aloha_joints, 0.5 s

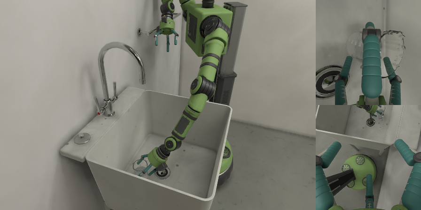R joints 155 12 -129 141 0 -4 -64, 289 89 1086, 14 67 -73, 96 10 27, 102. L joints 36 50 -97 41 -135 -15 -41, 482 495 607, 65 -3 -76, 76 -3 65, 81. Torso joints 731. Camera 498 1186 1465, -12 -82 -56, -99 15 -1
[0.624, 0.873, -1.700, 0.707, -2.351, -0.261, -0.721, 0.79, 2.710, 0.207, -2.257, 2.463, -0.004, -0.073, -1.115, 1.00, 0.731]

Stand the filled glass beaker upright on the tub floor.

[0.621, 0.773, -1.776, 0.527, -2.369, -0.336, -0.626, 0.40, 2.706, 0.204, -2.256, 2.457, -0.004, -0.070, -1.116, 1.00, 0.731]
